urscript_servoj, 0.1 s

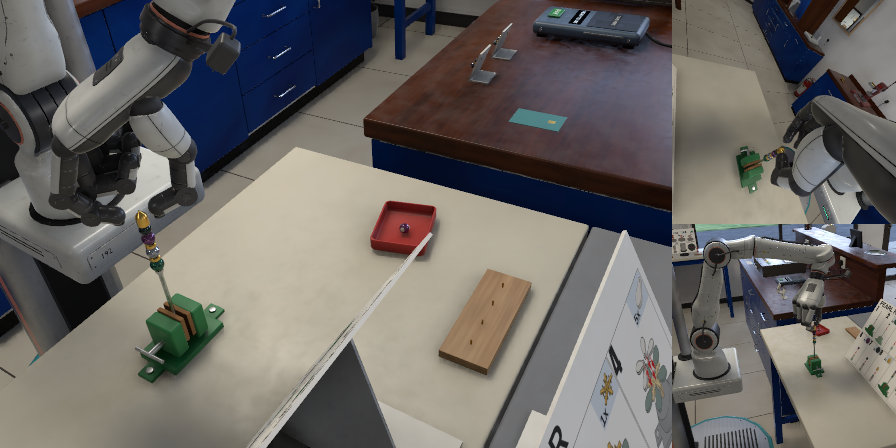R joints 5 10 91 -75 127 82, 495 -156 195, -1 0 -100, -66 -75 1, 10, tips 24 44 155, 25 89 156, 9 61 105, -14 57 94, -30 56 85. Torso joints 409. Camera 992 -451 579, -49 62 -61, 82 57 -8
servoj([0.0841, 0.1787, 1.5944, -1.3010, 2.2170, 1.4230])
rq_move(236)
set_thumb([0.024, 0.044, 0.155])
set_index([0.025, 0.089, 0.156])
set_middle([0.009, 0.061, 0.105])
set_ring([-0.014, 0.057, 0.094])
set_little([-0.030, 0.056, 0.085])
set_torso([0.409])

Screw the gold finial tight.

servoj([0.0696, 0.1265, 1.6202, -1.3088, 2.1638, 1.3631])
rq_move(237)
set_thumb([0.024, 0.044, 0.154])
set_little([-0.031, 0.056, 0.084])
